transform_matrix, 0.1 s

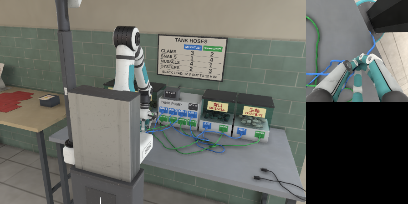R 324 19 104, -20 -1 -98, -9 100 0, 0, tips 0 -4 148, 10 -6 144, 8 10 145, -1 6 149, -9 0 149. Base. Camera -838 -469 751, 88 32 -34, 35 -94 2
matrix: -0.976 -0.088 -0.197 0.324 -0.087 0.996 -0.014 0.019 0.198 0.003 -0.980 0.104; gripper: 0.000; thumb: 0.000 -0.004 0.148; index: 0.010 -0.006 0.144; middle: 0.008 0.010 0.145; ring: -0.001 0.006 0.149; little: -0.009 0.000 0.149
base: 0.000 0.000 0.000

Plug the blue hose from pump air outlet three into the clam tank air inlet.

matrix: -0.977 -0.062 -0.202 0.325 -0.060 0.998 -0.018 0.026 0.203 -0.005 -0.979 0.136; gripper: 0.027; thumb: 0.000 0.021 0.130; index: -0.013 0.004 0.126; middle: -0.009 -0.012 0.126; ring: 0.017 -0.023 0.123; little: 0.025 0.007 0.122
